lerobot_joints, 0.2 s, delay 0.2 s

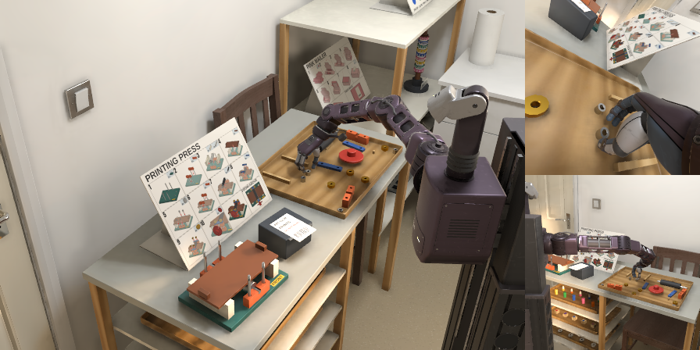R joints 99 84 -135 49 158 -58 -92, 368 -588 34, 0 0 -100, 87 49 0, 29, tips 13 19 105, 20 60 105, 5 60 105, -9 34 55, -18 33 50. Torso joints 579. Base. Camera 459 1167 1153, 3 -84 -55, -100 -4 0
{"j1.pos": 98.8, "j2.pos": 83.7, "j3.pos": -135.4, "j4.pos": 49.3, "j5.pos": 158.3, "j6.pos": -57.7, "j7.pos": -91.7, "grip.pos": 35, "thumb_x.pos": 12.6, "thumb_y.pos": 18.8, "thumb_z.pos": 104.7, "index_x.pos": 19.8, "index_y.pos": 60.0, "index_z.pos": 104.9, "middle_x.pos": 5.3, "middle_y.pos": 59.9, "middle_z.pos": 105.2, "ring_x.pos": -8.6, "ring_y.pos": 33.7, "ring_z.pos": 55.5, "little_x.pos": -18.3, "little_y.pos": 33.1, "little_z.pos": 50.4, "t1.pos": 579.2, "forward.pos": 0.0, "left.pos": 0.0, "turn_left.pos": 0.0}

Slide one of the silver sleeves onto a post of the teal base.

{"j1.pos": 91.0, "j2.pos": 82.4, "j3.pos": -130.9, "j4.pos": 47.8, "j5.pos": 161.9, "j6.pos": -56.8, "j7.pos": -94.3, "grip.pos": 20, "thumb_x.pos": 12.6, "thumb_y.pos": 24.8, "thumb_z.pos": 104.7, "index_x.pos": 19.8, "index_y.pos": 55.5, "index_z.pos": 105.1, "middle_x.pos": 5.2, "middle_y.pos": 54.9, "middle_z.pos": 105.2, "ring_x.pos": -8.7, "ring_y.pos": 33.8, "ring_z.pos": 55.4, "little_x.pos": -18.1, "little_y.pos": 33.1, "little_z.pos": 50.5, "t1.pos": 577.1, "forward.pos": 0.0, "left.pos": 0.0, "turn_left.pos": 0.0}
